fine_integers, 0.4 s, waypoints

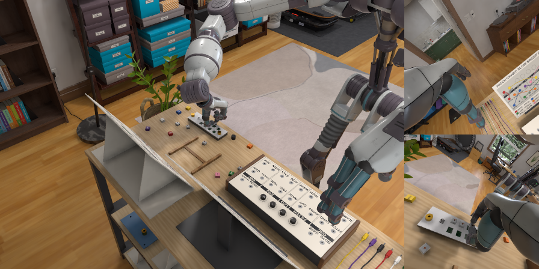R 580 -249 34, 0 0 -100, -99 -11 0, 2, tips 24 41 134, 27 71 136, 9 56 79. L 771 488 483, 0 0 -100, -100 0 0, 119, tips 22 14 152, 30 -130 154, 6 -130 154. Base. Camera 1186 668 936, -38 -65 -66, -86 52 -1
57984,-24940,3386,-23425,20890,-2,197,2411,4137,13367,2708,7142,13574,896,5606,7876,77088,48769,48300,22199,-22220,10,11900,2151,1354,15194,2992,-12968,15357,582,-13017,15446,0,0,0

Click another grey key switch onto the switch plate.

58045,-25021,2790,-23604,20686,-11,0,2500,4748,13133,2800,6589,13315,898,5616,7878,77072,48735,48288,22198,-22221,7,11900,2151,1354,15194,2992,-12968,15357,582,-13017,15446,-4,3,-2
